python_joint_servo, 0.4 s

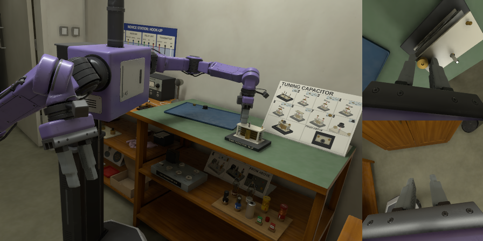R joints -49 47 -100 130 31 123 -29, 303 -551 200, 39 -14 -91, -33 -95 1, 31. L joints 83 61 95 88 52 108 4, 549 364 99, 0 0 -100, 22 -98 0, 31. Torso joints 755. Base. Camera 622 -971 511, -27 91 -32, 95 31 9
right.servo_j([-0.856, 0.818, -1.750, 2.272, 0.550, 2.149, -0.513])
right.gripper.move(0.031)
left.servo_j([1.452, 1.067, 1.664, 1.529, 0.909, 1.887, 0.074])
left.gripper.move(0.031)
torso.move(0.755)
base.move(0.000, 0.000, 0.000)

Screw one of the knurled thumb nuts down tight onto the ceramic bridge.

right.servo_j([-0.857, 0.821, -1.745, 2.271, 0.551, 2.154, -0.514])
left.servo_j([1.383, 1.060, 1.761, 1.526, 0.845, 1.940, 0.972])
torso.move(0.753)
